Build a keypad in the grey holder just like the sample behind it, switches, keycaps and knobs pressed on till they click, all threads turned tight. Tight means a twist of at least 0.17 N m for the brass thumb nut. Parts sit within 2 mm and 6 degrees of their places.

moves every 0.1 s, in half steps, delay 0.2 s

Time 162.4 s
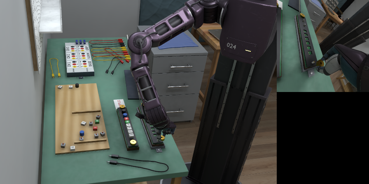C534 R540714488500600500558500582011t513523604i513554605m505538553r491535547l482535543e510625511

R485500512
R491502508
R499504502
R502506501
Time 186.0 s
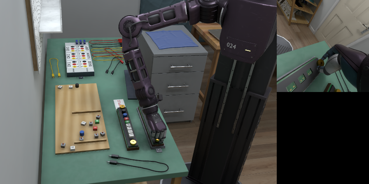C534 R536718490501600500549500413009t512523604i513554605m506537555r492534550l482533545e501618537

R501500503502572501500
R502500501502530501500
hold
Rt502515496i502487496r500501499l500501499
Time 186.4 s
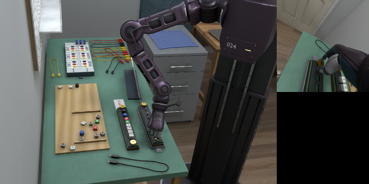C534 R536718490500600500480500402010t512524604i513554605m506537553r492534548l482533544e503623539

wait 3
R501498498
hold
hold
R501498498497488501500t501508498i501493498
R501498498498476499500t500501500i500499500
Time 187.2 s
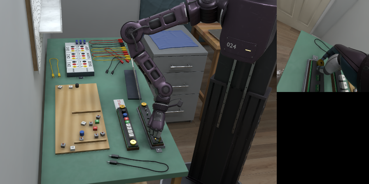C534 R536718490500600501477501403010t512524604i513554605m506538553r492535547l482535543e503624539

R500498500500468500500t500498500i500502500
R501498498502458501500t499496500i500504500
R503498497500430500500t499494500i500506500m500500502r500500501l500500501
R503498497500402500500t499494500m500500505r500500503l501498502
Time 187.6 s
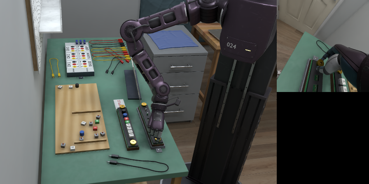C534 R536717490500600500491500400012t513522605i512556605m506538553r492535547l482535543e503622539

R502500501500384500500m500500506r500499503l500499504
R501500503502380501500t500499500m499500505r500499506l500499503e503510505
R498500506502380501500m499500504r500499504e507522492
R499500502500382500500t500501500m500499504r500499504l500500501
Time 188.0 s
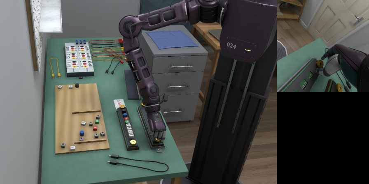C534 R536717489500600499550499413021t512516605i512561605m506537557r492535550l482533545e501618538

R503498499500382500500l500500501e511516436
R505500497502380501500l500500501
R503500497502382501500l500500501e519508410
R503500499502382501500l501500503
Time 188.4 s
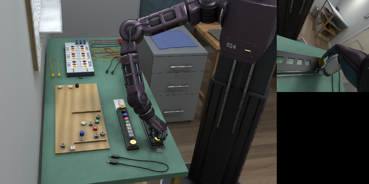C534 R536718490500600499598500479020t512516605i512562605m505536562r492533555l482533547e503622532

R503498499502380501500e530500409
R504498499502388501500
R504498499502428501500
R504500499500470500500
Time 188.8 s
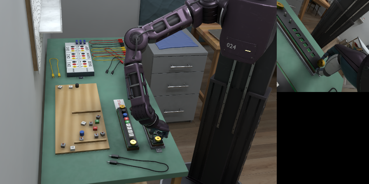C534 R535718490500600500581500559020t512517605i512562605m506536562r492533555l482533550e508623515

hold
hold
hold
hold
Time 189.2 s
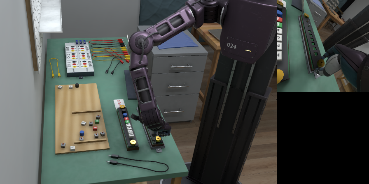C534 R535717490500600500558500582020t512517605i512562605m506536562r492533555l482533550e511623509

hold
R504500501
hold
R503500503
hold
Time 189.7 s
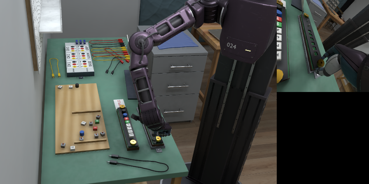C534 R536718490500600500558500582020t512517605i512562605m506536562r492533555l482533550e511623509

hold
hold
R503498499500504500500t500506500i500494500
R503498499500508500500
R502500501500514500500i500494500
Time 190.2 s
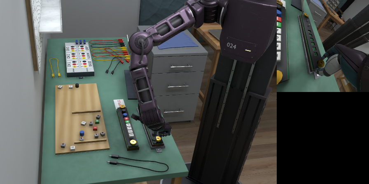C534 R536718490500600500558500581020t512517605i512562605m506536562r492533555l482533550e511623509

R502500501502518501500t500505500i500494500
R502500501502526501500t500500499i500498500e494498513
R502500501500540500500t501506498i501493498m500500499l500500499
R502500501497570501500t501511497i502488496m500500498r500500498l500500498
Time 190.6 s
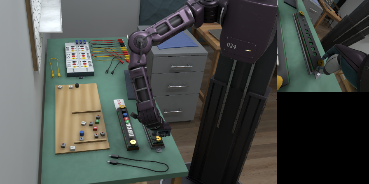C534 R536717490500600500566499575012t512522605i512556606m506536562r492533555l482533550e510624510

R502500501500600500500t502515496i503485495m500500497e475496570
R500498500500614500500r500500497l500500498
R500498500500618500500t503514496m500500497l500500498
R500498500498620499500i501486495m500500497r500500498e482492591
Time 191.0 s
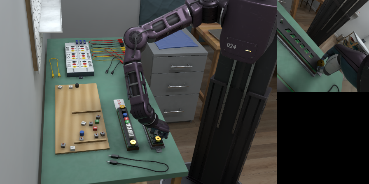C534 R536718490500600500596500529009t511524604i514554605m506536560r492533553l482533549e506623519

R500498500498620499500r500500498l501500498
R502498501500618500500m500500497r500500498
R503498499498620499500
R503498497498620499500m500500497r500500498l500500498e494480500
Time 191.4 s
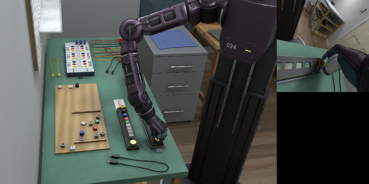C534 R536718490500600500586500449009t512524604i513555605m506536557r492533551l483533546e502621535

R503498497498620499500
R500498500500620500500
R501498503499610502500t503515496m500501499r499501499l500501499e515540518
R501498503501570503500
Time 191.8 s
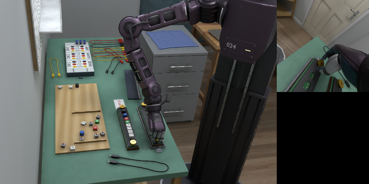C534 R536718490501600500519500402009t512523604i513553605m506536554r492533549l482533544e501619538

R501500503501530503500
hold
hold
Rt501514496r500501499l500501499
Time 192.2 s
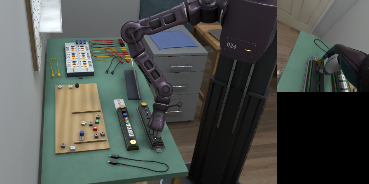C534 R536718490500600500476500403010t513524604i513554605m506537553r492534548l482534544e503624539

hold
hold
R501498498
hold
Rr500501500
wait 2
R501498498500488500500t501507498i501493498
R500498500500476500500t500501500i500500501r500499500
R500498500500466500500t500498500i500502500
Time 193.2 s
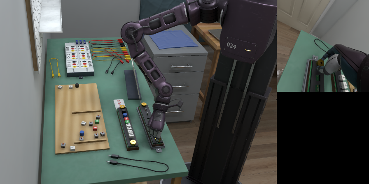C534 R536718490500600500477500403010t513523604i513554605m506537553r492536547l482535543e504624539

R503498499500458500500t499496500i500504500
R503498499500430500500t499496500i500504499
R503498497500402500500t499497500
R500500500500384500500
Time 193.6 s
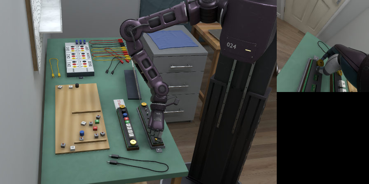C534 R536718490500600500499500400014t514521604i513557605m506537553r492535547l482535543e502621539

R500500500502382501500t500499500i500502500m500499504r500500503l500499501
R499500504502382501500t500499500m500499506r500499503l500498504e506518487
R501500503502382501500m499499507r500499506l500499503
R504498499501382498500m499500505l501498503
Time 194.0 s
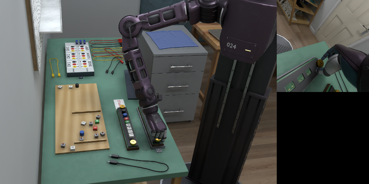C534 R536718490500600499567500426018t513518604i512560605m506537554r492534548l482535543e502619539

R503498497502380501500m500500503l501499504e514512418
R503498497502380501500m500500502r500500503
R503500497502380501500r500500502e525504405
R504500499502382501500
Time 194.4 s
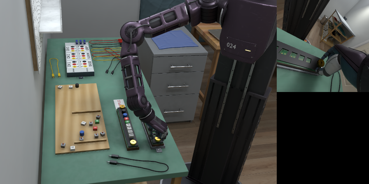C534 R536718490500600499600500500019t513518604i513561605m505536561r492533553l482533547e504622528

R503500499502388501500e531498418
R503498499502426501500
hold
R504500501500494500500
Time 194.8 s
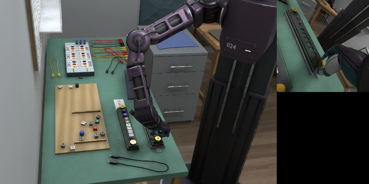C534 R535718490500600500568500573019t513517604i513561605m505536562r492533555l482533550e509623511

hold
hold
R504500499500504500500t500505500i500497500
R504498499500510500500
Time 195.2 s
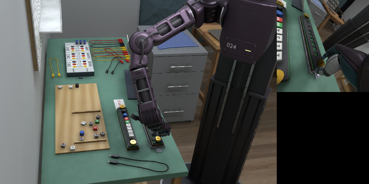C534 R535718490500600500558500582019t513517604i513561605m505536562r492533555l482533550e511623508

R502498501500514500500
R502500501500518500500t500504500i500497500
R502500501500528500500t500504500i500497500
R502500501500540500500i500497500
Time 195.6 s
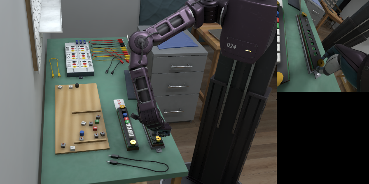C534 R536717490500600500562500578013t513522604i513559605m505536562r492533555l482533550e510623509

R502500501500570500500t500502499e482498549
R502500501500598500500t500507498i501492498m500501499r500501499l500500499
R502498501500614500500t501513496i502488497m500500497r500500497l500500498e474494584
R502498501500618500500i502487496
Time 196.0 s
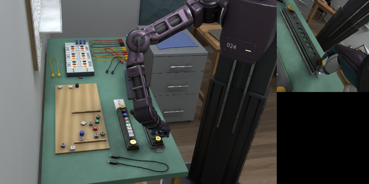C534 R536718490500600500583500556011t513524605i513558605m505536562r492533555l482533550e508623515

R502498501498620499500t503514496m500500497l501500498e482488587
R502498501498620499500i501487496m500500497r500500498l501501498
R502498501500620500500i501488497r500500498
R503498499500620500500m500500497r500500498l500500498
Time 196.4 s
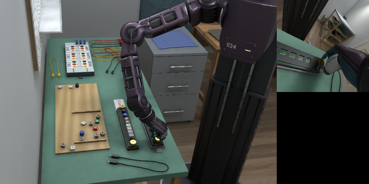C534 R536718490500600500598500478009t512525604i514556605m505536559r492533553l482533548e503622532

R503498497498618499500r500500498l500500498e493482502
R503498497498620499500
R503498499499620502500t503515496m500501498r500500498l500501498
R502498501499612502500e516542520
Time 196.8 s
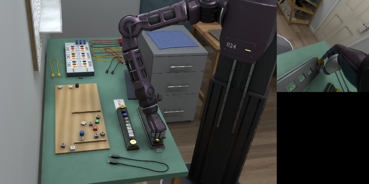C534 R536718490501600500549500413009t512524604i513555605m505536555r492533550l483533545e501618538

R502498501499572502500
R500498500500528500500t503516495i501490497m500501499r499501499l500501499
hold
R501500498
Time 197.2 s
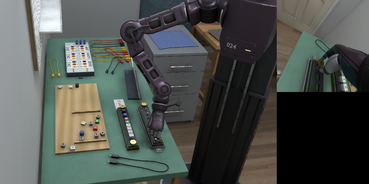C534 R536718490500600500479500402009t513525604i513555605m505537554r492533548l482534543e503624540

R503498499499500502500
Rt502514495i502488496r500501499
hold
R501500498
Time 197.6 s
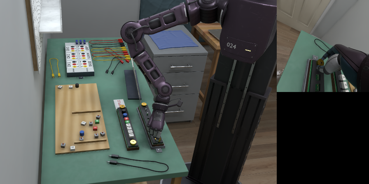C534 R536718490500600500477500403009t513525604i513556605m505538553r491534548l482535543e503624540

hold
hold
R503498499500488500500t501509498i501493498r500501500
R501498498500476500500t500502500i500499500r500501500
R501498498500468500500t500498500i500502500r500499500
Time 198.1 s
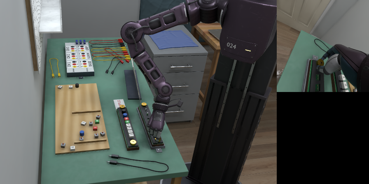C534 R536718490500600500478500403010t514525604i513555605m505538553r491535547l482535543e504624540

R503498499500458500500t499497500i500504500r500499500
R503498497500430500500t499496500i500504500
R503500497500402500500i500502500
R500500500502386501500
